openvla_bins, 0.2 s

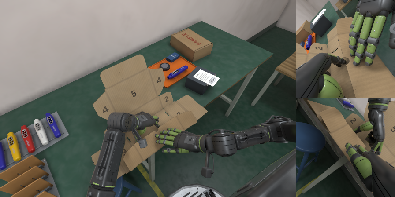R 128 224 710, -7 58 81, -89 -41 22, 32, tips 55 104 74, 27 143 97, 5 158 97, -18 146 94, -40 123 85. L -5 150 760, 1 59 81, -77 52 -38, 96, tips 15 10 123, 24 -106 124, 5 -108 125, -10 -40 66, -22 -39 59. Base. Camera 1445, -3 -64 -77

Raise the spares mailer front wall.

128 128 128 128 128 128 74 128 128 128 128 128 128 128 127 129 128 128 128 128 128 128 128 128 128 128 128 128 255 128 128 128 128 128 128 128 128 128 128 128 128 128 128 128 128 128 128
